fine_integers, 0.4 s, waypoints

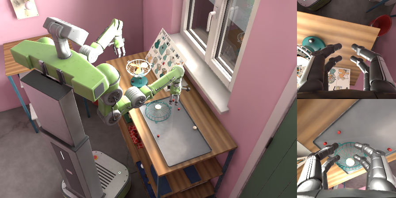R 509 -372 131, 0 0 -100, -94 -33 0, 38, tips 18 -27 147, 18 27 146, -18 27 146, -18 -26 146. L 666 194 171, 0 0 -100, 45 89 0, 23, tips 18 19 146, 18 -20 147, -18 -20 146, -18 19 146. Base. Camera -628 -888 1486, 57 36 -74, 53 -85 0
50896,-37198,13083,-25595,18169,17,3758,1829,-2707,14660,1842,2651,14618,-1842,2666,14630,-1842,-2631,14612,66619,19357,17076,7300,30544,-5,2289,1842,1933,14619,1842,-1956,14660,-1842,-1976,14640,-1842,1881,14641,0,0,0

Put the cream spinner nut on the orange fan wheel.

45733,-51817,7356,-28887,12370,4,3762,1829,-2636,14710,1842,2701,14609,-1842,2699,14637,-1842,-2663,14619,66616,19314,17081,7298,30544,-2,2288,1842,1858,14616,1842,-2037,14628,-1842,-1998,14672,-1842,1881,14644,4,-5,-4
